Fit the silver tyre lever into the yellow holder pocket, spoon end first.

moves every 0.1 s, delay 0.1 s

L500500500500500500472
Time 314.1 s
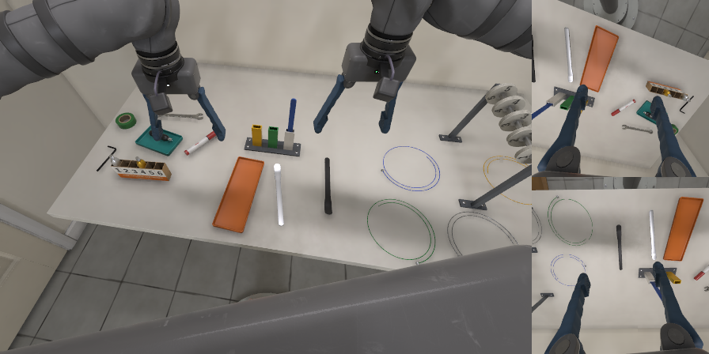C557 R544593341500600500400500501124e621544312 L457600342500600500400500501124e386548301

R506495501 L508503499500500499500
R515486503 L522507497500500498460
R523480505 L538514495500500497460
R527478505 L550521493500499496460e527519516
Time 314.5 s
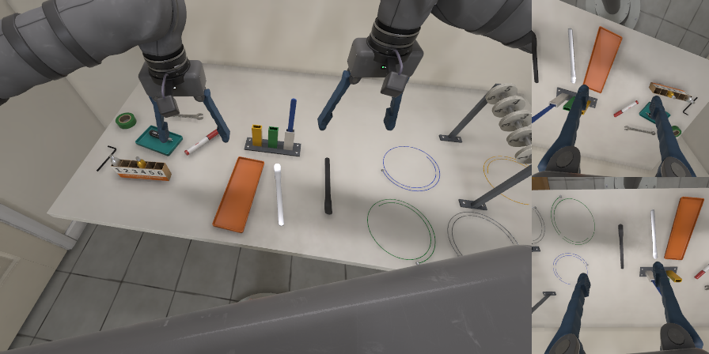C557 R547590341500600501400500501124e622543311 L462601341502600500400502501111e387549302

R524482504 L557529492500499494460e532528516
R519488503 L562535491500499493460e535536515
R512494502 L563541491501499493460e537541512
L562545491501499492460e537545508
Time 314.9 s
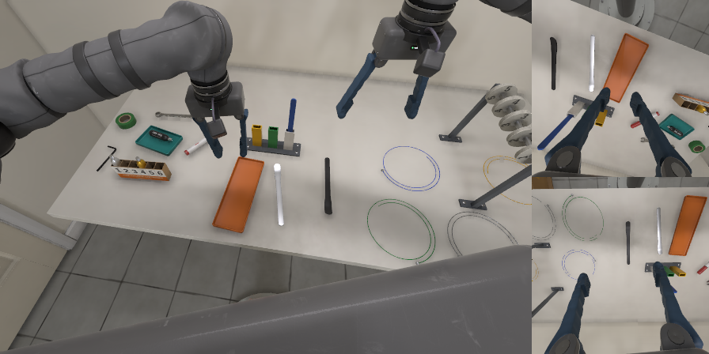C557 R555584343500600500400500501124e627540306 L482612338508600500400508500034e398557307

L558548492501499492500e535548503
L552549493501499492500e531549497
L544549494501499492500e526548493
L535547495501499493500e520545489
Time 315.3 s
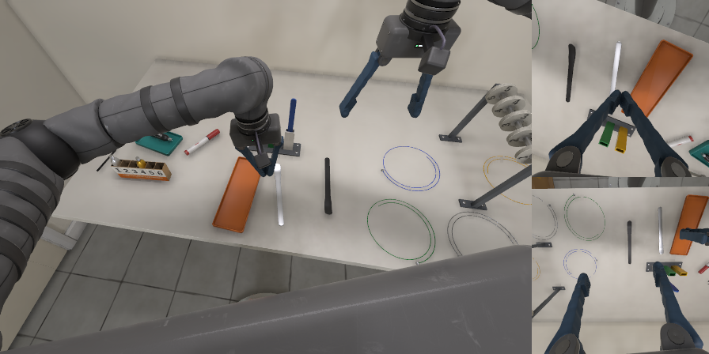C557 R556584343500600500400500501124e628539305 L502629335516599500401516499000e411573309

L525540497501499494500
L515533498501499495500
L508523499
L504514499500500497500
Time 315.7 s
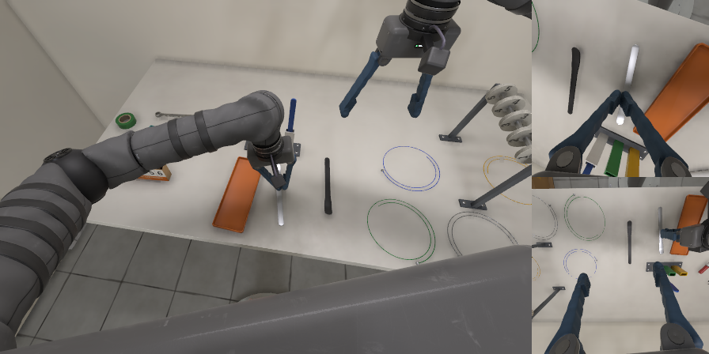C557 R556584343500600500400500501124e628539305 L511642334523597500403523497000e418586306

L502507500
hold
hold
hold
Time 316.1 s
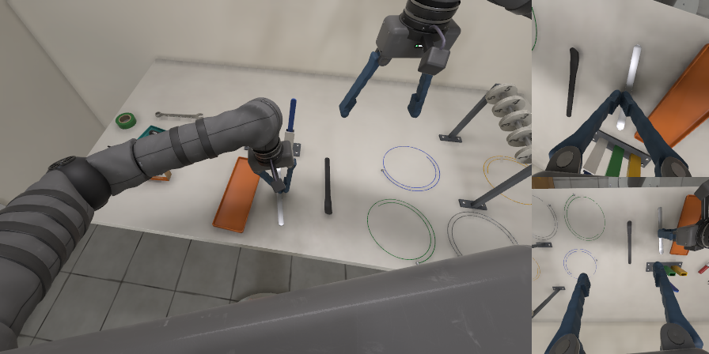C557 R556584343500600500400500501124e628539305 L511645334525597500403525498000e418590304

L500504500
L500509500501499501500
L500512500
L500513500
L499512500
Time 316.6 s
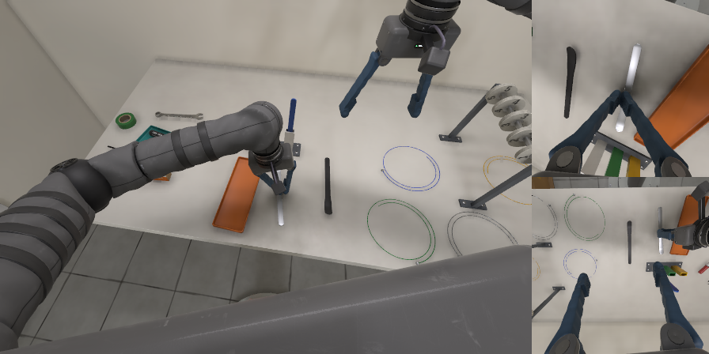C557 R556584343500600500400500501124e628539305 L511647334524597501403524497000e418591304

L500510499
L500507493
L500504485
L501504472
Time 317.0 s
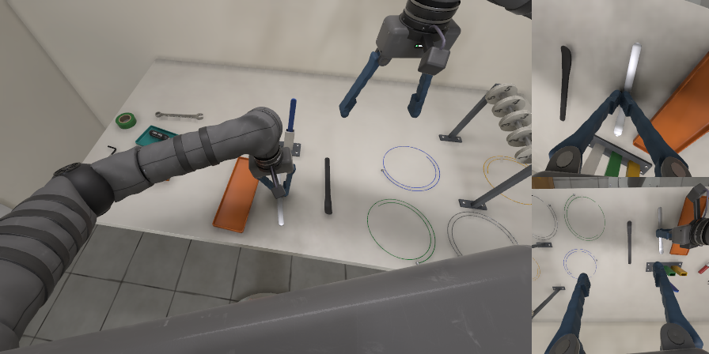C557 R556584343500600500400500501124e628539305 L511650334524597501403524497000e418593303

L501504461e492510492
L502504452
L502504447
L501504447
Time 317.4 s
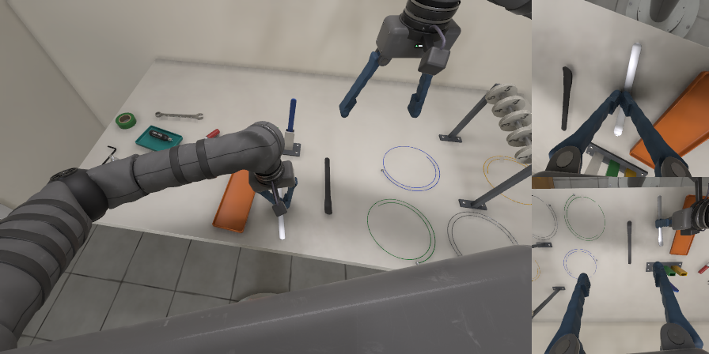C557 R556584343500600500400500501124e628539305 L512650322524597502403524497000e415595301

L501504450
L501504460
L501503470e500507495
L501498482
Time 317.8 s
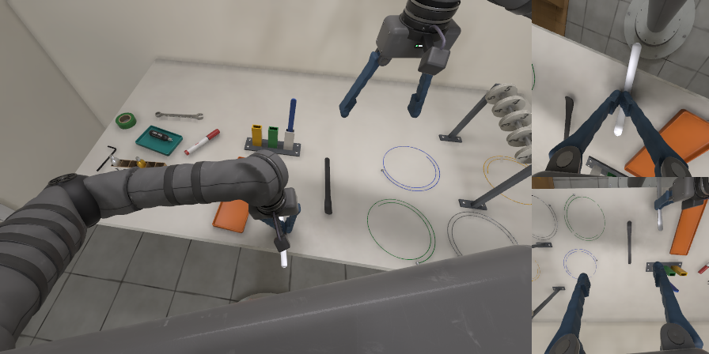C557 R556584343500600500400500501124e628539305 L512650306524597502403524497000e414596299

L500493489499501501532
L499489486499500504500
L498489476499500508530
L497495466499500512500
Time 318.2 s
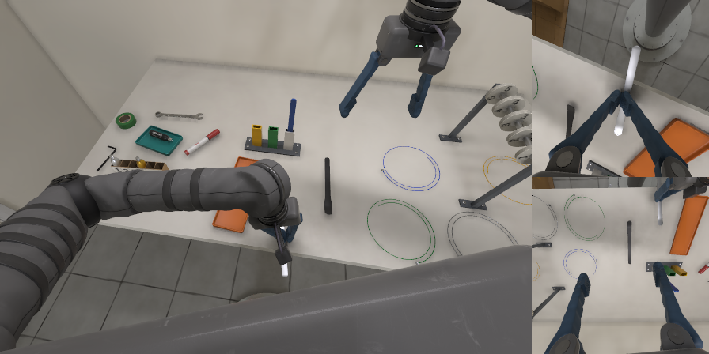C557 R556584343500600500400500501124e628539305 L512648300522597501403523497000e415595300

L496501461499500515500e534479519
L495505466499500514500
L496506474500500512500
L497506485500500508500
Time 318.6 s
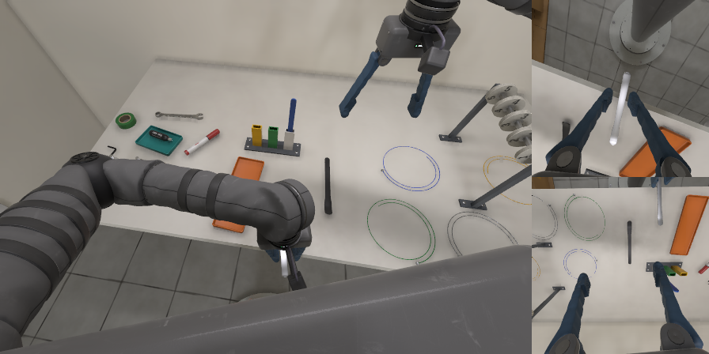C557 R556584343500600500400500501124e627539305 L511648288507600501400507497030e425588306

L499504492
L499502496499500502500
hold
L500500500
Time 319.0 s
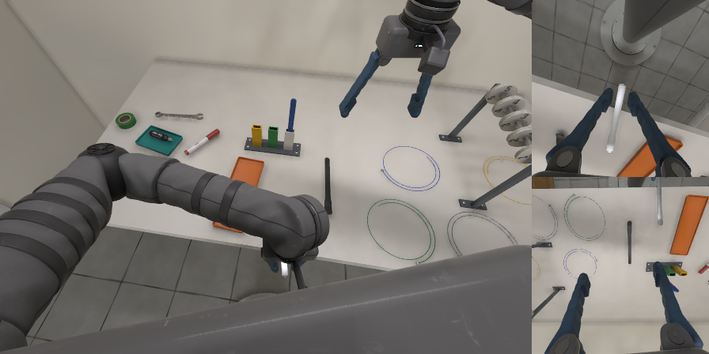C557 R556584343500600500400500501124e627539305 L510649283500600501400500497030e430586308

hold
hold
L500507501500501500500
L500513502
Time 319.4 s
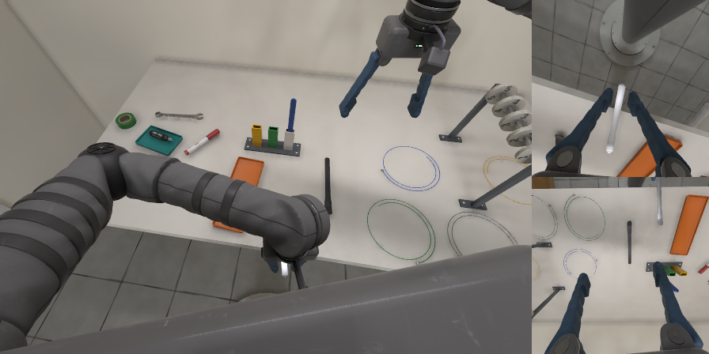C557 R556584343500600500400500501124e628539305 L510649283500600500400500497030e430586308

L499514501
L500510500
hold
hold
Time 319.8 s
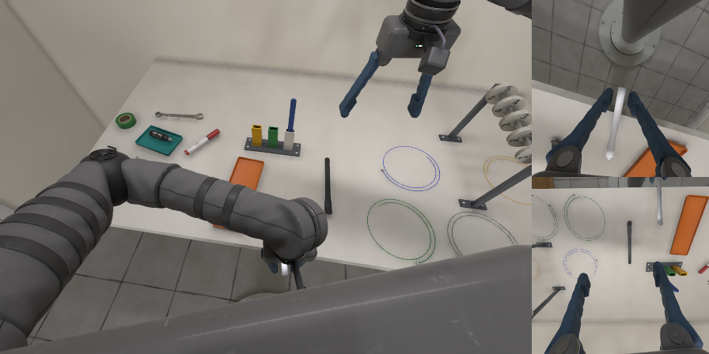C557 R556584343500600500400500501124e628539305 L510653284500600500400500498030e430589307

hold
L500500500500500500470
hold
hold
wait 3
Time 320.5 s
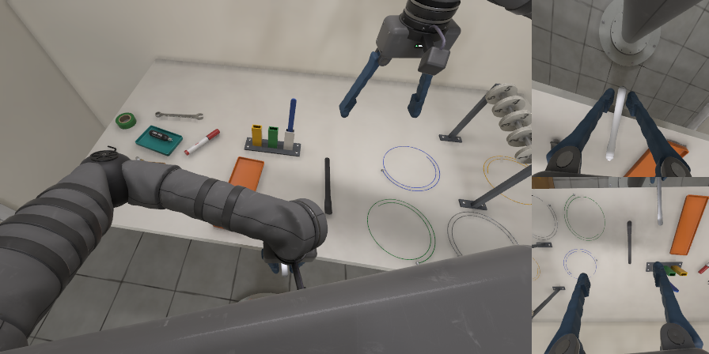C557 R556584343500600500400500501124e628539305 L510654284500600500400500498014e430589307

hold
hold
L500492500501502500500e499498501
L500484501502504500500
L499477501504510499500
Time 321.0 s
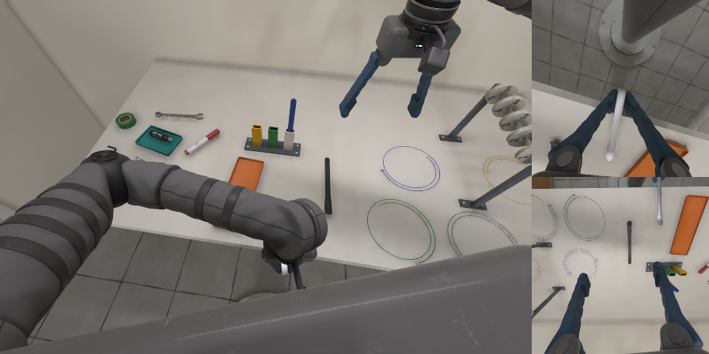C557 R556584343500600500400500501124e628539305 L510653284500600500400500498008e430589307

L499473502507515500500
L498470505510520500500
L498467510512523501500e506473511
L497466515513525502500e503472510
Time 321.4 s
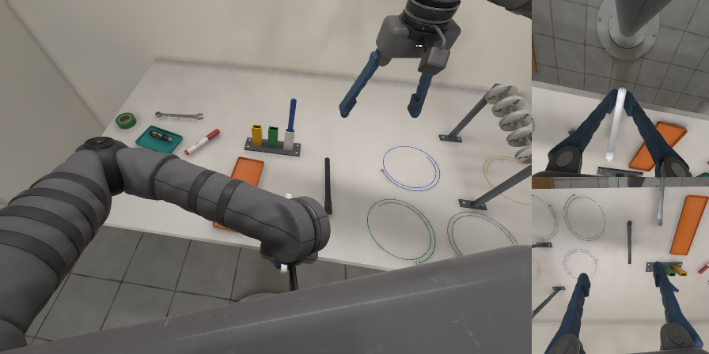C557 R556584343500600500400500501124e628539305 L510644285501600508401500514008e431582310

L495464520514528503500e501471510
L494463526516530505500e498469509
L493462531518532507500e495470508
L492462536519533509500e492473506
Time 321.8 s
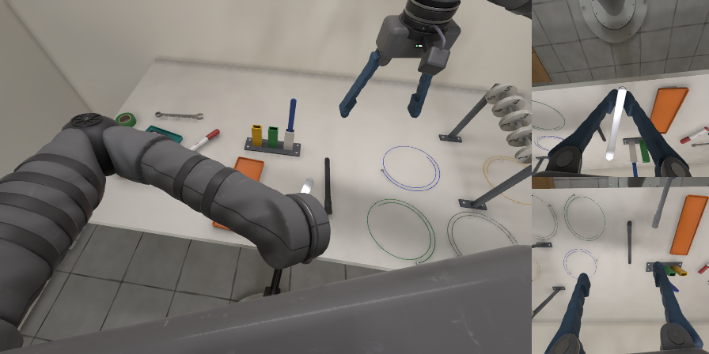C557 R556584343500600500400500501124e628539305 L508632291504597524411493546008e431572313

L491462541520534511500e487478503
L489462550522534513500e480486500
L488462557523534516500e474495497
L488464559524534518500
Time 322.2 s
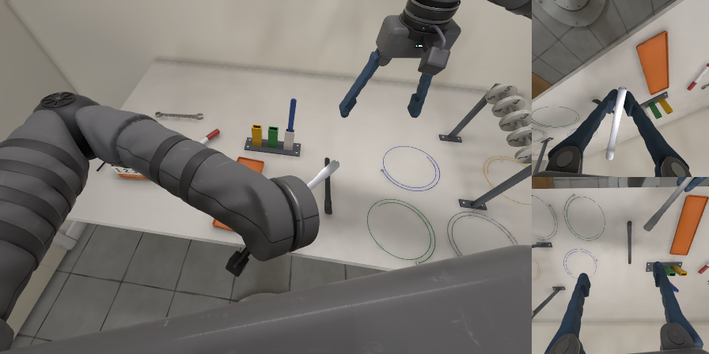C557 R556584343500600500400500501124e628539305 L505618305507590544439469573008e426565315

L488465558525533521500
L489467554526532523500
L489468550526531525500e478512491
L491470544526530527500
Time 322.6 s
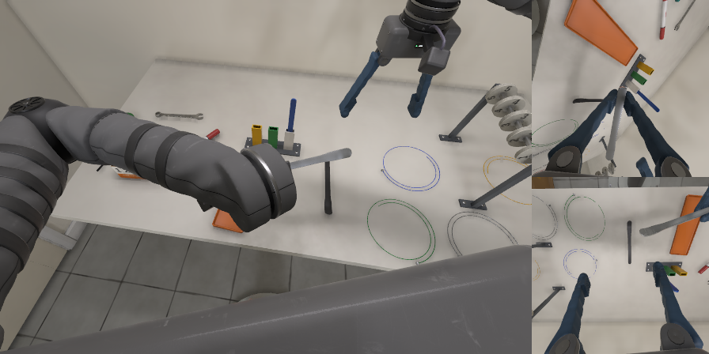C557 R556584343500600500400500501124e628539305 L501606326510576565483437576008e417566313

L491472541526528529500
L492475542527525531500
L492477545527523531500
L492480547526520532500e481466499
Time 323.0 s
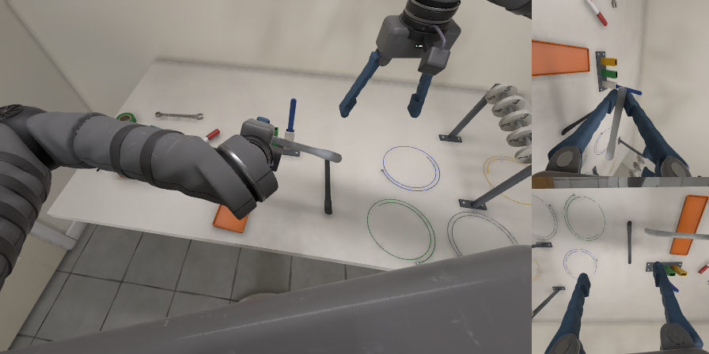C557 R556584343500600500400500501124e628539305 L498596342512556582532420550008e410566310

L491481547525518532500e484459499
L492484546524515533500e490459500
L492486544523513532500e495462501
L493489541523510531500e502466502
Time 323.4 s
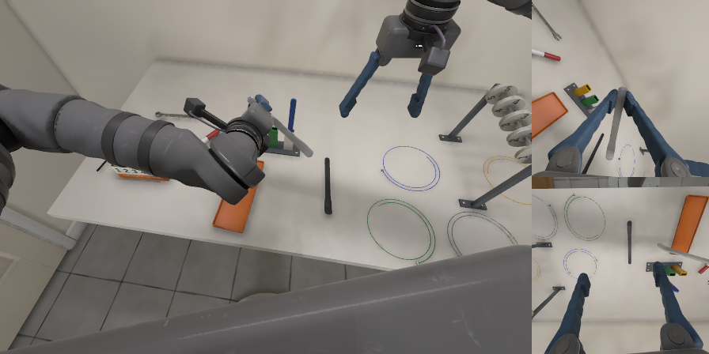C557 R556584343500600500400500501124e628539305 L495589358514533593570430515008e405554310

L494490537522508530500
L496493533520506529500
L496494529518504527500
L498495525517502525500
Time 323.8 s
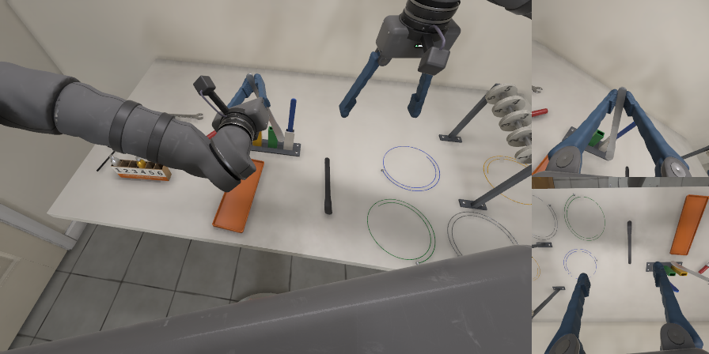C557 R556584343500600500400500501124e627539305 L493585372515512598591460491008e407544311

L498496520515501522500
L500497514512500518500
L500498508509500514500
L501499504506500509500e510497503
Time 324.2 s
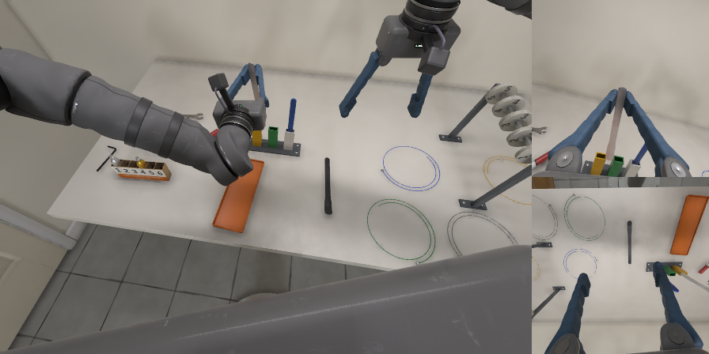C557 R556584343500600500400500501124e627539305 L492584380516497599598490484008e412540313

L500500502504500506500
L500500501
L500500501501500501500
hold
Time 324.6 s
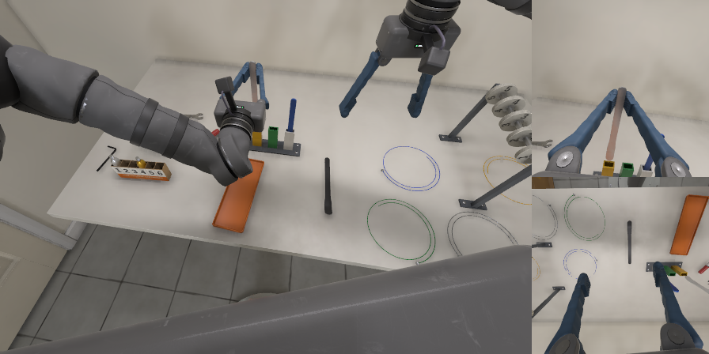C557 R556584343500600500400500501124e628539305 L493584381517493598599500483008e414539313

hold
hold
L501504499
L501507498
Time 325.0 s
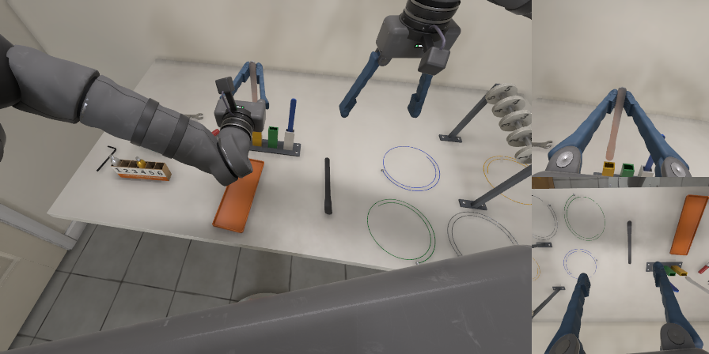C557 R556584343500600500400500501124e628539305 L493584381517492598599500483008e414539314

L501511498
L500512499
L500514499
L500517498
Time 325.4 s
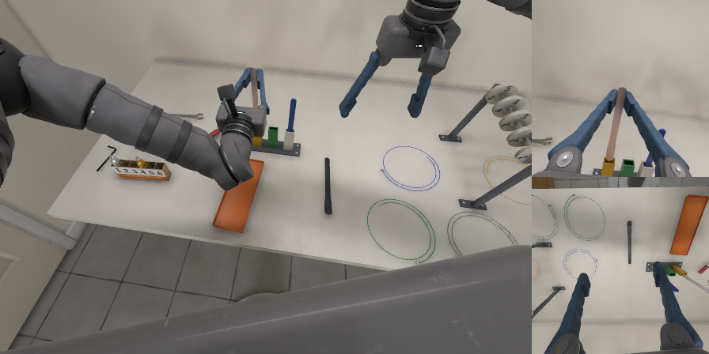C557 R556584343500600500400500501124e628539305 L493587381516492598599500484008e415542314

L500522498e505515502
L500526499e506517502
L500529499
L500529499e502527499
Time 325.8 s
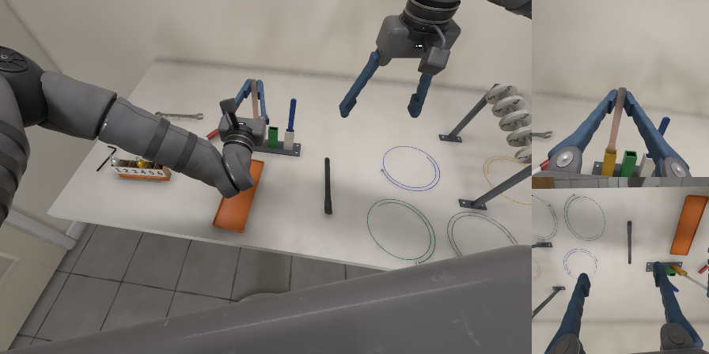C557 R556584343500600500400500501124e628539305 L493595380517492598599500483008e416548314

L500527500e497529497
L500523500
L500518500
L500514500
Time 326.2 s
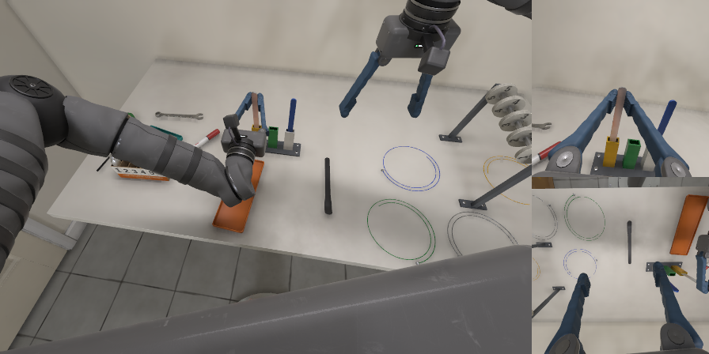C557 R556584343500600500400500501124e628539305 L493604380516492598599500484008e416557314

hold
hold
hold
L500502499500500500521
hold
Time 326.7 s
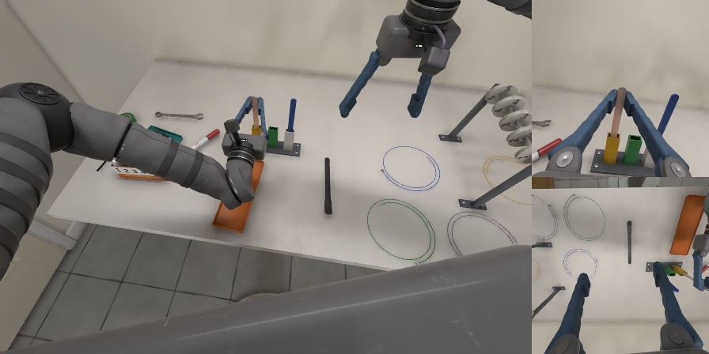C557 R556584343500600500400500501124e628539305 L493607380517492598599500483008e417560314

hold
L500502500
hold
hold
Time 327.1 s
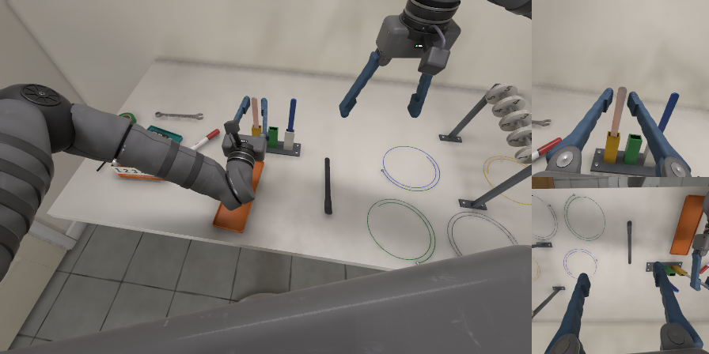C557 R556584343500600500400500501124e628539305 L493607380516492598599500483030e417560314

L499499497
L498498492
L497497481
L495495469
L493494459e483511493
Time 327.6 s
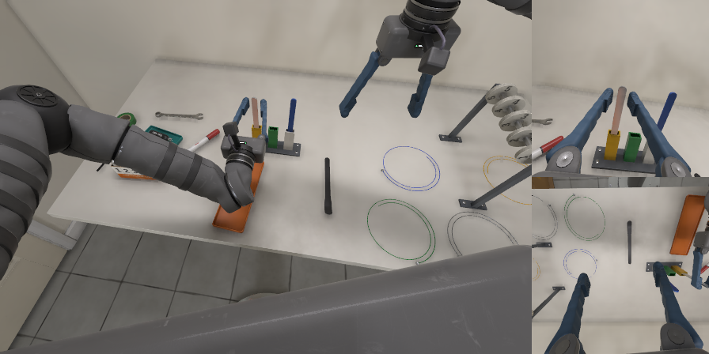C557 R556584343500600500400500501124e628539305 L492607377517492598599500483030e415561313

L492492452e481514491
L492492452e482517491
L493492456
L495494468501500500500
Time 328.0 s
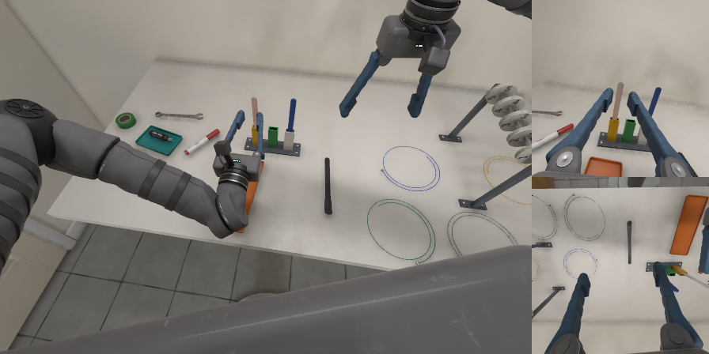C557 R556584343500600500400500501124e628539305 L490604361517493598599500483030e409565310

hold
L499499494
hold
hold
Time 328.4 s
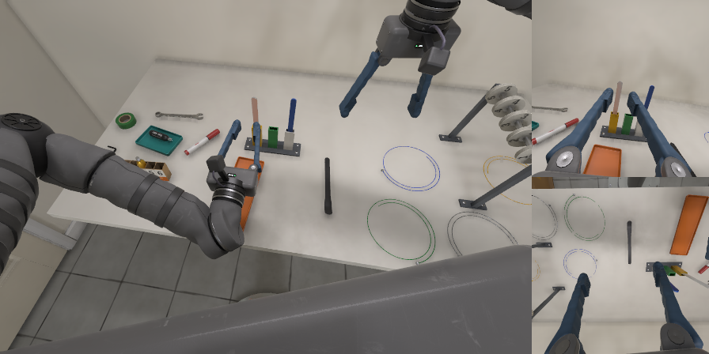C557 R556584343500600500400500501124e628539305 L488603353517492598599500483030e406569308

hold
hold
hold
hold
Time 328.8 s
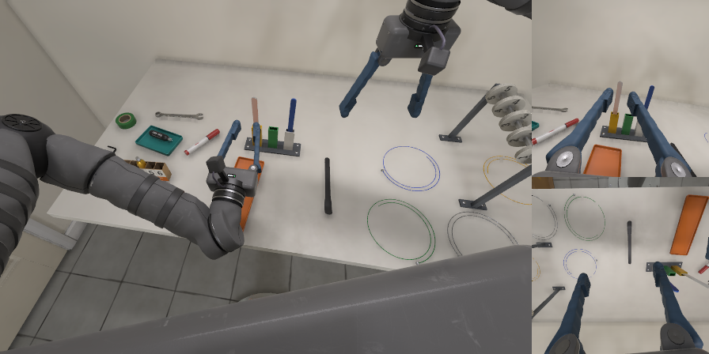C557 R556584343500600500400500501124e628539305 L488603353517492598599500483030e406570308

hold
hold
hold
hold
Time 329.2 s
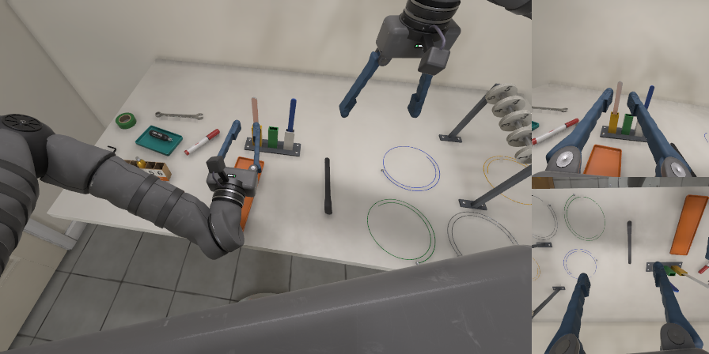C557 R556584343500600500400500501124e628539305 L488603353517492598599500483030e406570308

done
